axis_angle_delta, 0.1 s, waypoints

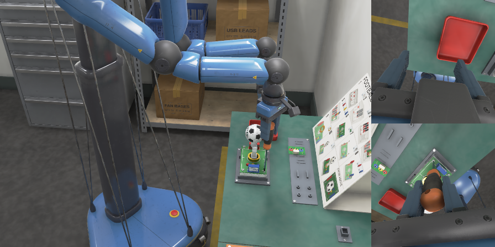R 551 152 207, -1 0 -100, -1 -100 0, 33. L 341 408 115, 0 0 -100, 59 -81 0, 82. Base. Camera 1123 -775 1045, -57 56 -60, 72 70 -3

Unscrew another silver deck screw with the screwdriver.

right position: 0.0 -0.1 0.6; rotation: 0.16 -0.97 -0.20 0.2; gripper: 0.0
left position: 0.1 0.0 -0.1; rotation: 0.07 0.00 -1.00 0.2
base: 0.0 0.0 0.0
